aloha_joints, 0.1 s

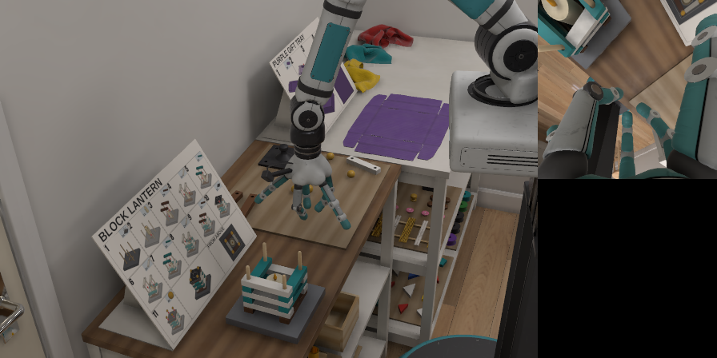R joints -16 39 123 2 19 122, 464 116 161, 0 1 -100, -31 -95 -1, 30, tips 0 -23 146, 113 -37 129, 14 19 147, -14 19 146, -113 -37 129. Torso joints 865. Base. Camera 230 1394 1074, 21 -82 -54, -98 -22 -5
[-0.272, 0.673, 2.141, 0.026, 0.324, 2.136, 0.19, 0.000, -0.023, 0.146, 0.113, -0.037, 0.129, 0.014, 0.019, 0.147, -0.014, 0.019, 0.146, -0.113, -0.037, 0.129, 0.865, 0.000, 0.000, 0.000]

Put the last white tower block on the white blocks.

[-0.163, 0.675, 2.201, -0.008, 0.266, 2.093, 0.20, 0.000, -0.023, 0.146, 0.113, -0.037, 0.129, 0.014, 0.019, 0.147, -0.014, 0.019, 0.146, -0.113, -0.037, 0.130, 0.865, 0.000, 0.000, 0.000]
